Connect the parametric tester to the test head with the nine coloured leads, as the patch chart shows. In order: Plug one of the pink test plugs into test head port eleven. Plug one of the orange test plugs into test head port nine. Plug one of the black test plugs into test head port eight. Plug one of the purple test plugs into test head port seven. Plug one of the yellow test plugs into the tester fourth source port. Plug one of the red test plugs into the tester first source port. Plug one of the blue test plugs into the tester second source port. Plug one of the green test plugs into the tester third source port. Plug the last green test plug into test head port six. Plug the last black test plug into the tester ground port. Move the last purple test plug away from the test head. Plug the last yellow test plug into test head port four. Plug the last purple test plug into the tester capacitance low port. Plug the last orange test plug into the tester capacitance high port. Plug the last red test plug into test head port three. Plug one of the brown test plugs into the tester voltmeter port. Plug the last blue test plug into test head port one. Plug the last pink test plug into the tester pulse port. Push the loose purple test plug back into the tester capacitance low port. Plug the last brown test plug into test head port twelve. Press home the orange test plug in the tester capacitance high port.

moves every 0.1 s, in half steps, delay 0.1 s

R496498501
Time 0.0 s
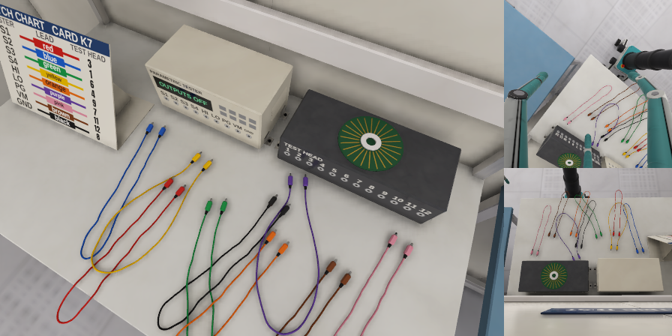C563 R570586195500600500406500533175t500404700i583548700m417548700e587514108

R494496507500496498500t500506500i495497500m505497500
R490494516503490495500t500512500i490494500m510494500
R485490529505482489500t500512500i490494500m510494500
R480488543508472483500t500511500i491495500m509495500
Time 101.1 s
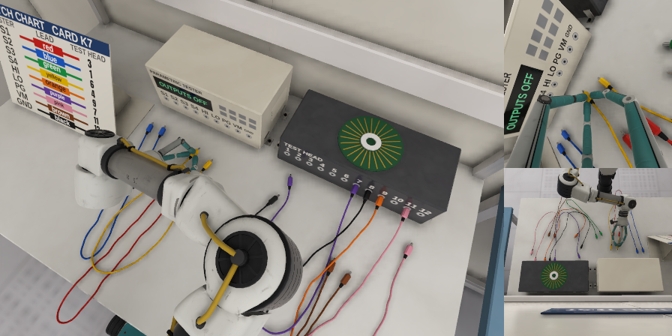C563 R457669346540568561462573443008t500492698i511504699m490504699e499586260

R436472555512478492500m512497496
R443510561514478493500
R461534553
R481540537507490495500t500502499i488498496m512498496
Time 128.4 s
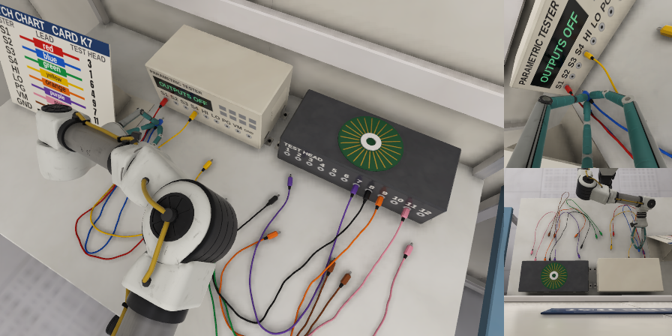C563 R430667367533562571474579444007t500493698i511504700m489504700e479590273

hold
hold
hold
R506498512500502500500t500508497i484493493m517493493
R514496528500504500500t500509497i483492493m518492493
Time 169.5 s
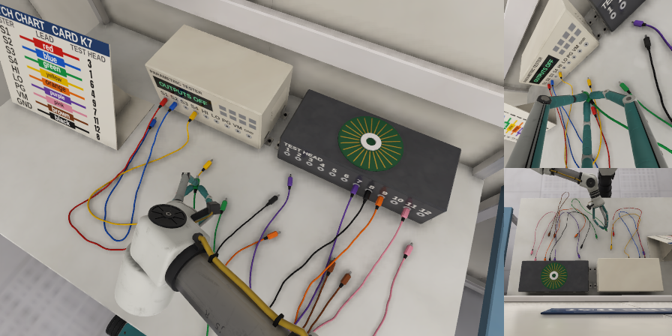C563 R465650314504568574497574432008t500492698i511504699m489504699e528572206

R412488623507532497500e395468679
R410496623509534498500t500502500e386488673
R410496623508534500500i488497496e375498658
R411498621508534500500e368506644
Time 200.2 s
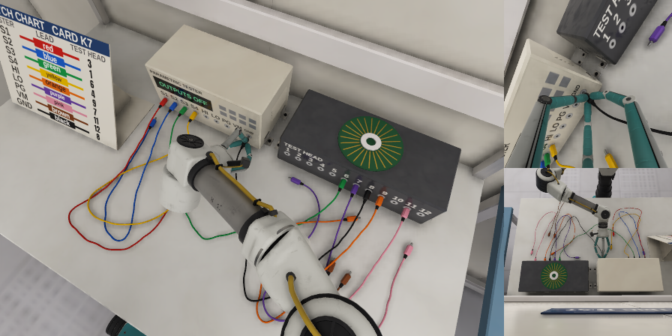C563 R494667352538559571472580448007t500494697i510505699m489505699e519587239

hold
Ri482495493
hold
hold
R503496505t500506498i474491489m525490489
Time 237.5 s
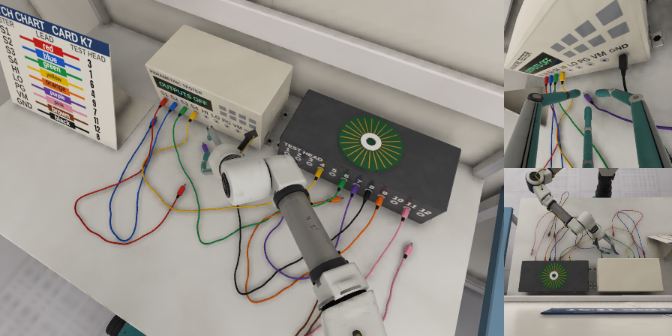C563 R472667349468568566529573439035t500476699i520512699m479512700e531602221

R459522517498512498500t500504500m504498500e478470542
R454528520500514500500t500503499i495498498m505497498e472466549
R464532514500512500500t500501500i499500500m501500500e479480538
R475530509t500503499i496498499m504498499
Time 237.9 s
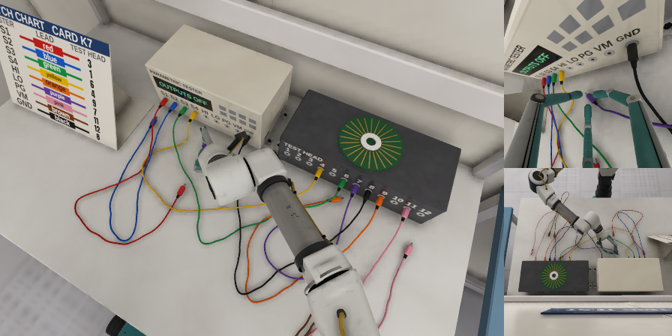C563 R467671352473568568526573437022t500481699i515509698m485508699e528597227

R487530503t500506499i492495498m508496498
R494528501t500500501i502501501m499501501
R496520499
Rt500499501i501502502m499502502
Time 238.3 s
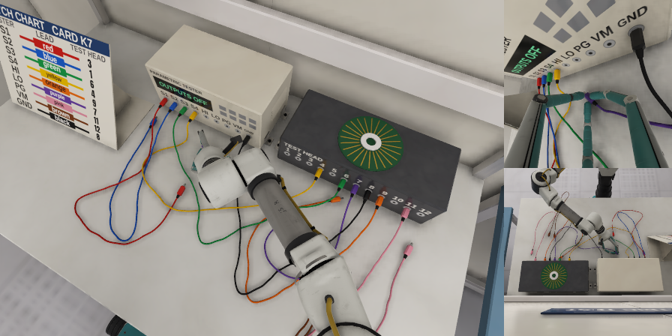C563 R465676353474568568524573436017t500484699i513506698m487506698e526596231

R496506499t500505500i500501500m504498500
hold
R496502499t500505500m505498500
R496502499t500505500m500501500
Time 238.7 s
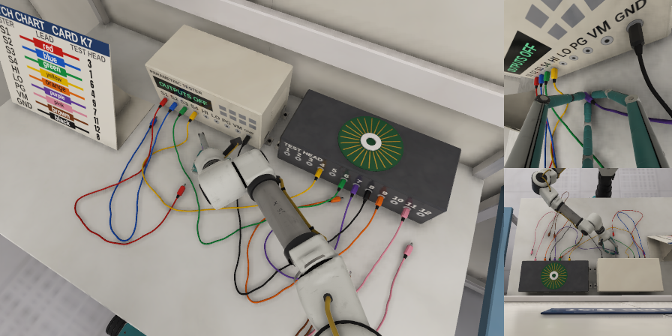C563 R465677353474568568524573436015t500487699i514507699m489506699e526597231

Rt500503499i496499499m504498498
Rt500506497i490496497m509495496
Ri489496497m511494496
Rt500506498
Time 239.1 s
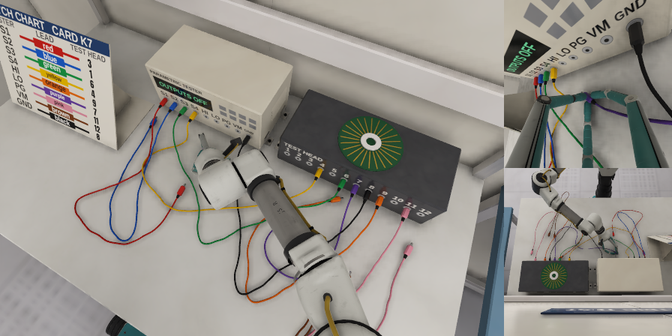C563 R465678353474568568524573436009t500491698i512505698m490504699e526597231

Rt500505499m510496497
Ri490497497m510497497
hold
R498500500
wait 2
R493478494
R491456488500504500500i489498497m511497496
R487428485500510498500
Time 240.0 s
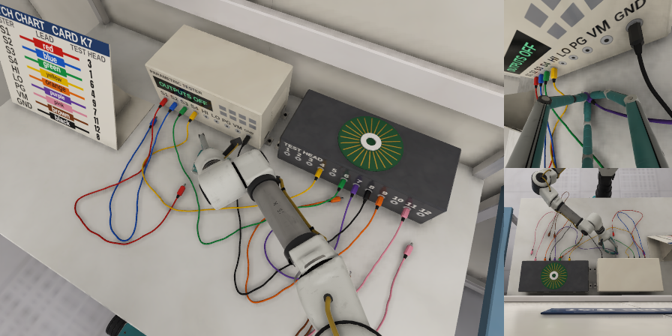C563 R465677353474568568524573436008t500492698i512505698m490504699e526597231

R482418479502518498500t500502499
R481436483502528498500m512497496
R482464490504538499500i488497496e475440519
R483488494506544499500e472462533
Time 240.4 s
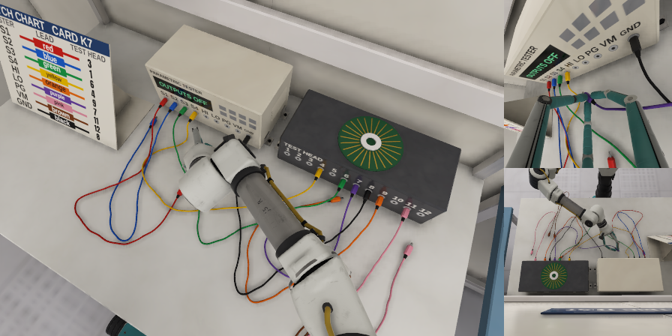C563 R463666350482568571518574435008t500493698i512506699m491505699e525588229

R486498499507548497500
R485500501509550498500m512498496
R485500503509552498500
R485502503509552498500
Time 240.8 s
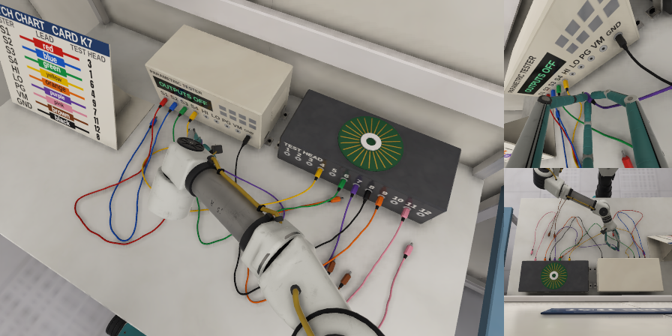C563 R463666350501565576501576435008t500493698i512506699m491505699e520584236

R485502503508550500500e449508568
R484504500508550500500t500501500i488498496m511498496
R484502500509550498500
R484506500509548498500
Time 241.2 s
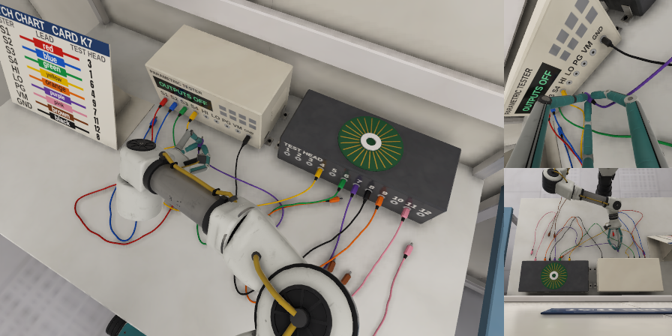C563 R462666351523562575484578440008t500493698i512506699m491505699e513585246

R487506503507546497500m512498496
R489504502506538499500
R490500500504530499500
Rt500505498i490495497m510494496
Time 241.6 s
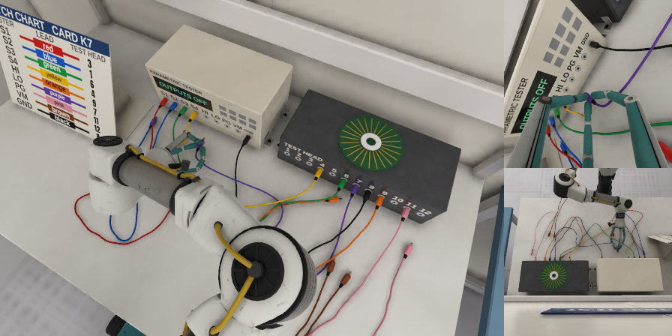C563 R462667351541559570471581449008t500493698i512506699m491505699e503588257

hold
hold
hold
R496498499
hold
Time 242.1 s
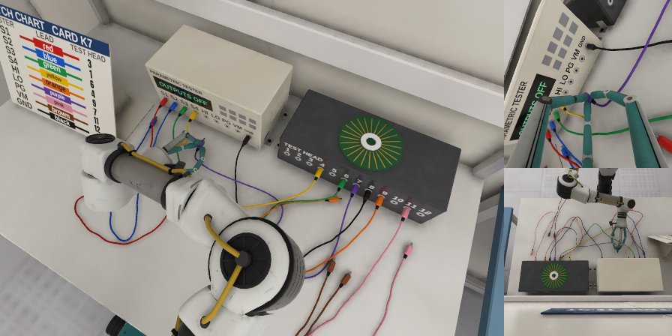C563 R462667350545559568468581451007t500494697i512505699m491504699e500589260

R500496508500502500500t500507498i486494495m514493495
R508492520498506502500i485493494m515492494
R516490539497508503500t500508497e492498506
R524490555495508503500i484493494m516492494
R527490560495506503500
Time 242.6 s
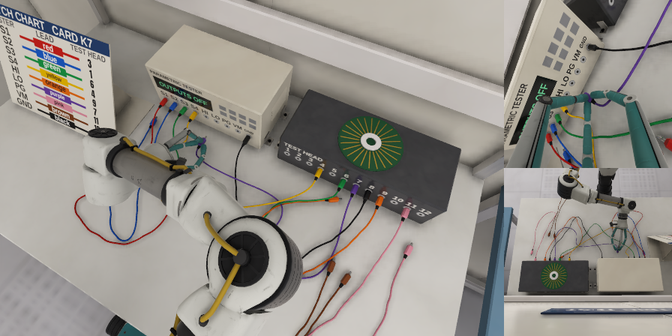C563 R463667353546559566466580451006t500494697i512505699m491504699e499589261

R527492553
R522494540
R514496528
R510498521
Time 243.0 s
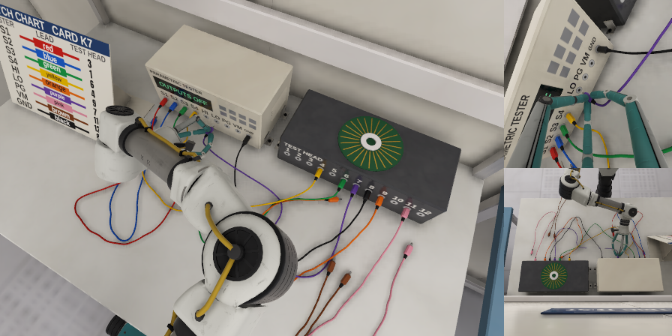C563 R468666362547562563464579450006t500495697i512505699m491504699e498589262

R505500515
R504502511
R504500511
R504500509
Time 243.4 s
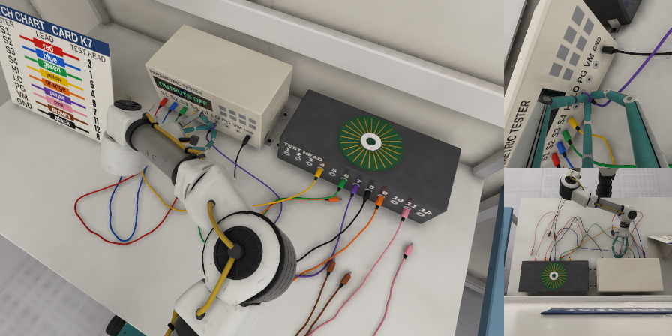C563 R469666365546562564464579450006t500495697i512505699m491504699e498590262

R505498507
hold
hold
R505498505t500508498i481491493m518489492
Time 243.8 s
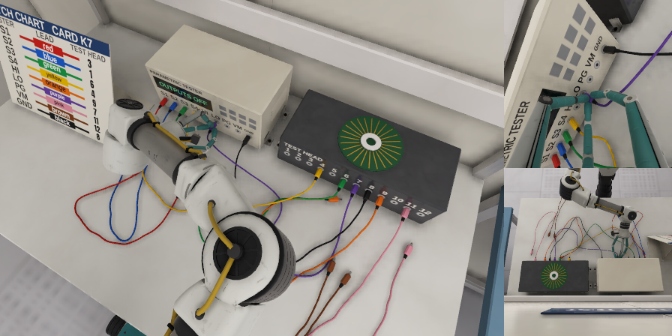C563 R470666366546562564464579450005t500496696i512505699m491505699e498591262

R506498508t500511496i476489490m523487489
R508498510t500511496m523486489
R509498512i475489489m524485488
R509498514
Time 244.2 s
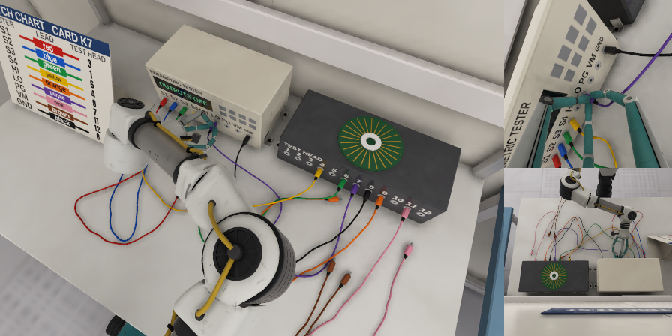C563 R470666366546562564464579450004t500498696i512504699m492506699e498591262

R511498515m523485489
R511498515i474491489
R511500515
Rt500505498i474493489
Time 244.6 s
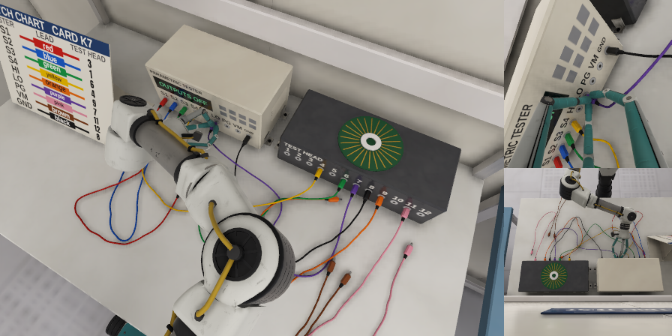C563 R471666367546562564464579450003t500501694i512503698m492506699e498591262

hold
Rt500502499i475499491
Rt500502500i475500491
Ri474500491m523486489
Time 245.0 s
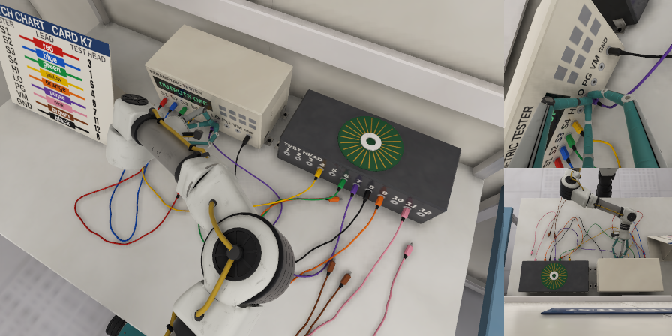C563 R471665368546562564464579450002t500503694i510500697m492505699e498591263

Rt500505498i478493491
R503502503t500503499i480495493m520488491
R500504498t500494502i490500497m510494496
R499504494t500483505i501506501m497501500
R496506489t500480505i505509502m493504501
R496504489i506511503m492506502
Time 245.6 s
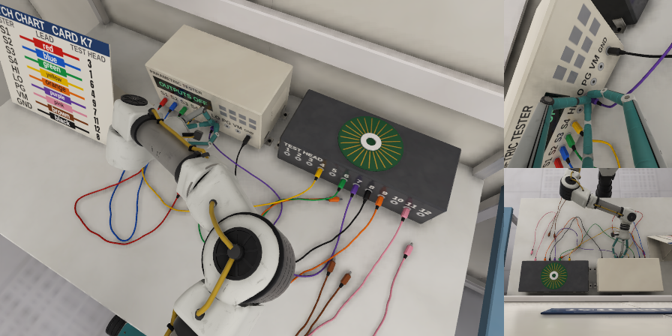C563 R471666368546562564464579450002t500497696i511499697m492504698e498591262

Ri506512502m493505501
R495498495i502504500m498502500
Ri500500499m501500500
Ri499498500
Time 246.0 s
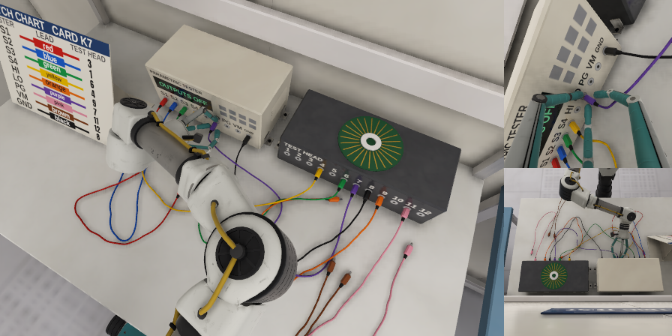C563 R471667367547562564464579450025t500482699i516511700m483510700e498591262

Rm501499500
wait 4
R497500497502498498500
R495500495505496497500
R495502493505494497500
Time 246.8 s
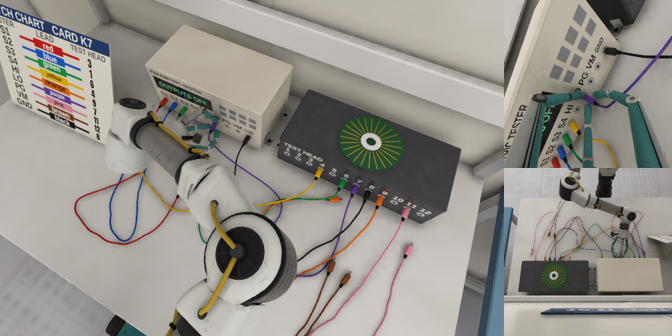C563 R471666366546561564464579450022t500482699i515509700m485509700e498591262

R496502491505494495500
R496502491505492495500
R494504490507492495500
R494502490507494497500
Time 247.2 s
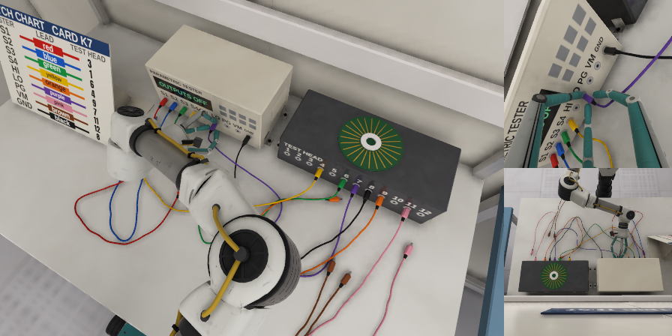C563 R470667365545558567467581452022t500482699i515509700m485509700e499591261

R494504490507494497500e505498495
R496502491505494495500e505498495
R496502491505494495500
R496502491505494495500
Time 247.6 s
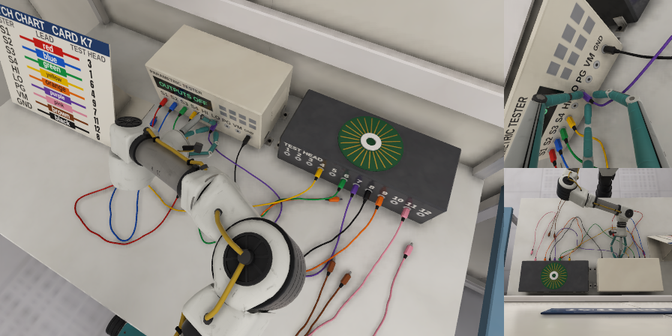C563 R470668364544555571471583454022t500482699i515509700m485509700e501591260

R494504490507494495500
R494502492507494495500
R494502492505494497500
hold
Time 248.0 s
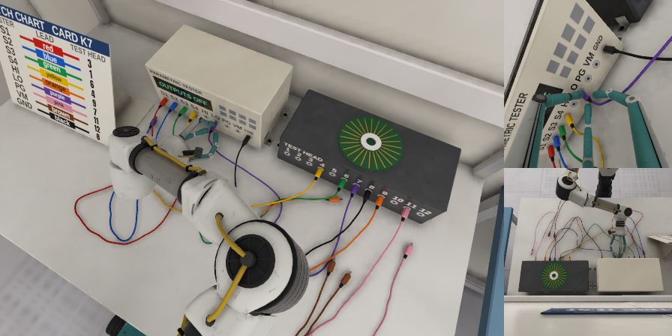C563 R469668363543551574474586455022t500482699i515509699m485509700e502591260

R497500495502498498500t500502500i498499500m503498500
R497500497t500504500i496497500m504497500
R497500497i496498500m504497500
R497500497t500504500i496498500m505497500
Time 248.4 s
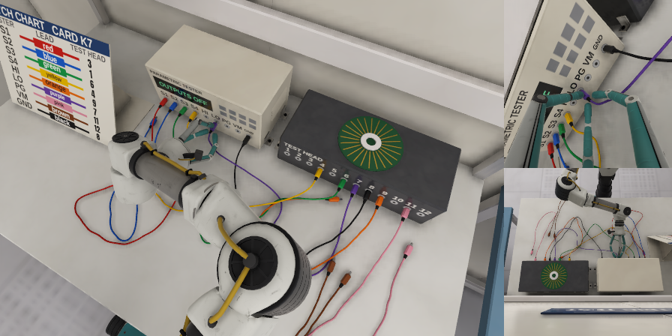C563 R469668363542550576476587456017t500484699i513507699m487507700e502592259

R497502497t500504500i495498500m505498500
Rt500504500m505498500
Rt500499500i495498500m501500500
Rt500502500i497499499m503498499
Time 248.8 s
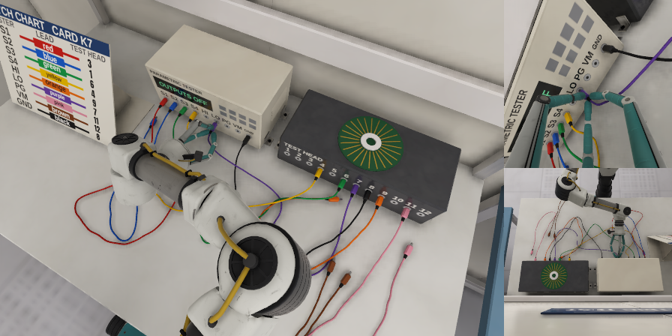C563 R469669362542550576476587457009t500488700i509505700m491505700e502592259

Rt500507497i492495496m509495496
Rt500507498i493496497m508495497
Rt500505499i494497498m507496498
Rt500504499
hold
Rm507496497
hold
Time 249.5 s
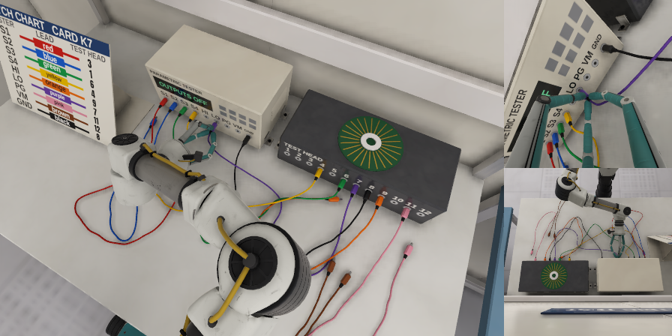C563 R469669362542550576476587457007t500488699i508504700m492504700e502592259

hold
R498500500
Rt500505498
hold
Ri493497497
Rt500506499m508496497
R498498500
R498496500t500507498i492496497m509495496
R498490502t500508498i491495497m510494496
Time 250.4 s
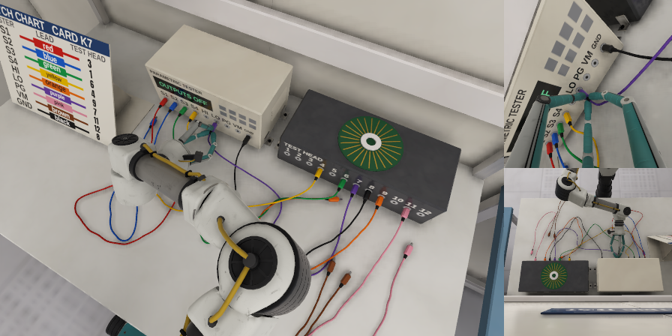C563 R469669362542550576476587457007t500488699i508504699m492504700e502592259

R496486501
R495482503
R497482503i490495496
R499486506
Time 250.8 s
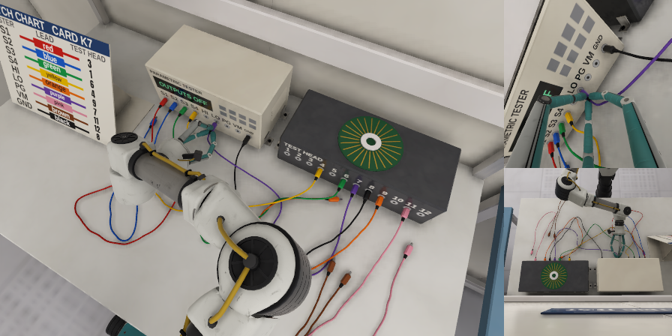C563 R469668362542550576476587456006t500490699i508504700m493505700e502591259

R503490507
R504494509
R504494509
hold
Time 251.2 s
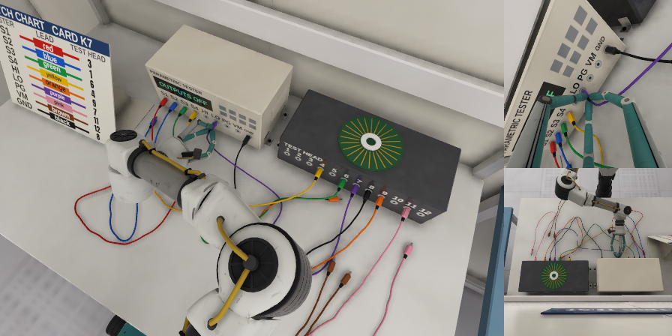C563 R469667363542550576476587456006t500491699i508505700m492506700e502591259

hold
R504494509t500506497i488492495m512490494
R506494512t500507497i487491495m514490494
R508492512t500507497m514489494
R507492514
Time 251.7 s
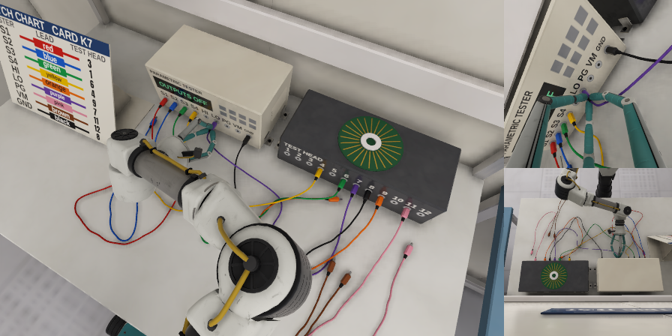C563 R469667363542550576476586456006t500493698i508506700m492507700e502591259

hold
hold
hold
R507492514502500498500
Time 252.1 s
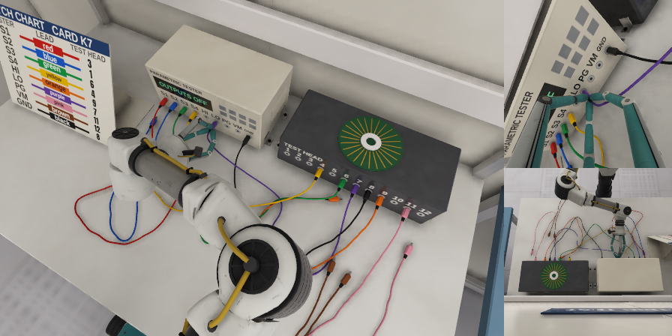C563 R469666363541551576476586455005t500494698i508507700m492508700e502591259

R509492514
R511492517
R509492514
hold
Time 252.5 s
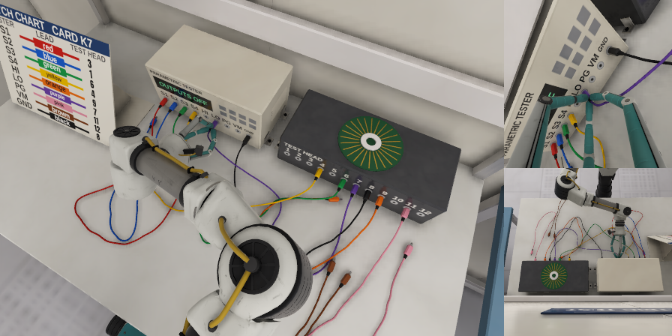C563 R469666364541551576476586455005t500494697i507507700m492508700e503591259

hold
R506494510m514488494
R503496505t500501500i492492496m509491496e498498502
R502496502t500494501i500497498m501496498
R498496500t500489502i506501500m494500499
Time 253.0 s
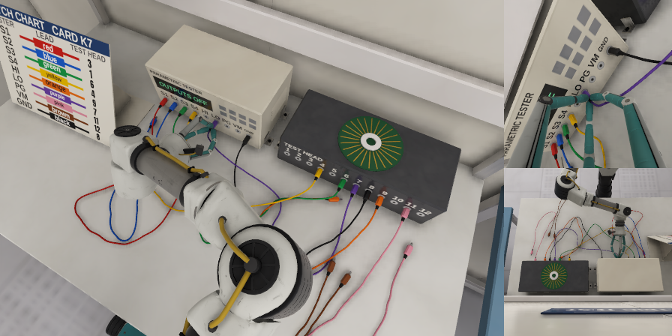C563 R469666364541551576476586455005t500495697i507507700m492508700e503591259

R497492495t500489502i507502500m493500499
R492488490t500494501i507503501m493500500
R484476480m497501500
R482464469i501500500m500501500
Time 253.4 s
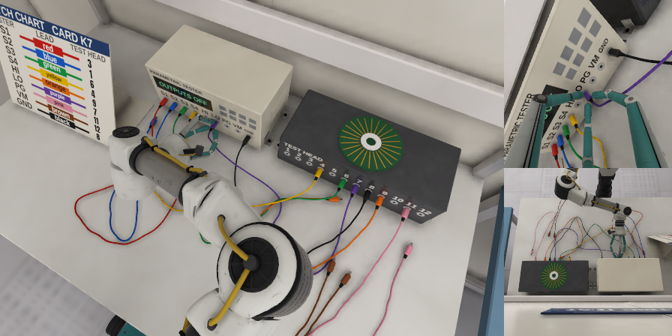C563 R470665364542550576476587456020t500483699i514508699m485508699e502590259

R489458450500502502500m501500500
R504458429498504502500e525466465
R536468416493510505500i499500500e543466446
R568478409490514506500e562476428
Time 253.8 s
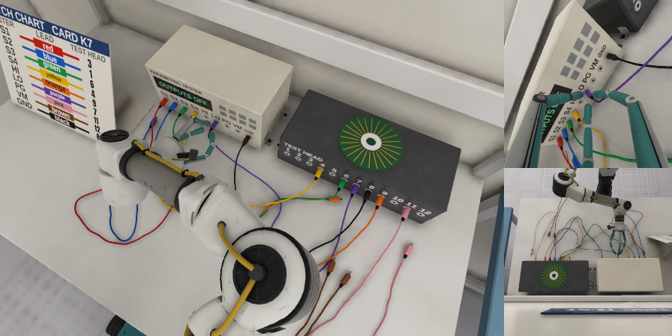C563 R468660357542550576475586456022t500483699i515508700m485509699e504586255

R595488407490516508500
R605496407488516509500e578494401
R609494410488518509500
R607494410488518509500e566494392
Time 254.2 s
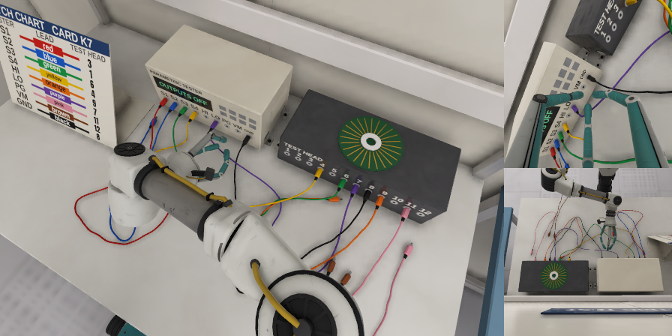C563 R482658342545556570468583454021t500483699i514509700m485509699e515583242

R609494410488518509500
R609496410488518508500
R609496410488518508500e552508383
R611496411488518509500e547510375
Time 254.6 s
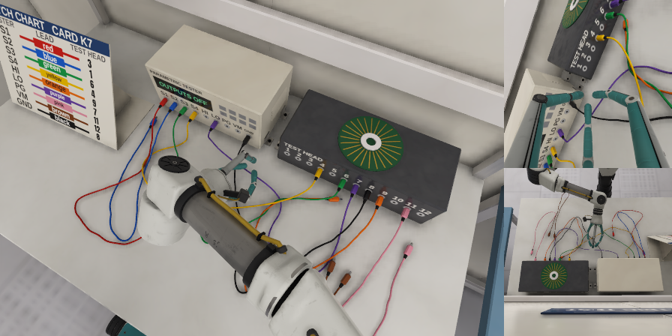C563 R500658327548563561460578452021t500483699i514509700m485508699e526582224

R611496411488518509500e541516374
R610496413488516509500e535522375
R608512422490514508500e528530387
R607524438492512506500
